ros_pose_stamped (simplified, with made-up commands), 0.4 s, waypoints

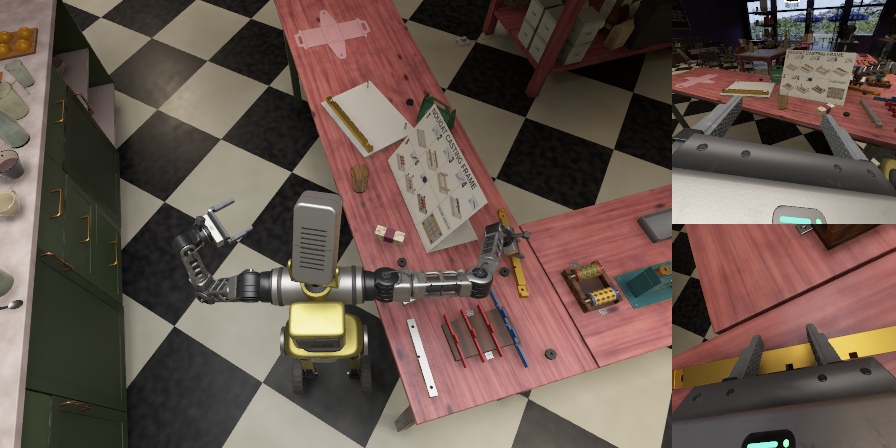R 294 -790 969, 1 -67 -74, -100 -3 1, 60. L 292 270 1281, 60 -79 -11, -79 -57 -23, 110. Base. Camera -465 -102 2547, 49 3 -87, 0 -100 -3
right_pose: {position: {x: 0.2941, y: -0.7900, z: 0.9686}, orientation: {x: 0.669, y: -0.649, z: 0.257, w: 0.254}}
right_gripper: {position: 0.0603}
left_pose: {position: {x: 0.2917, y: 0.2701, z: 1.2808}, orientation: {x: 0.625, y: -0.407, z: 0.627, w: 0.225}}
left_gripper: {position: 0.1100}
base: {forward: 0.0000, left: 0.0000, turn_left: 0.000}

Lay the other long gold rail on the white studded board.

right_pose: {position: {x: 0.2937, y: -0.7902, z: 0.9747}, orientation: {x: 0.667, y: -0.654, z: 0.254, w: 0.252}}
right_gripper: {position: 0.0203}
left_pose: {position: {x: 0.2918, y: 0.2697, z: 1.2810}, orientation: {x: 0.625, y: -0.407, z: 0.627, w: 0.225}}
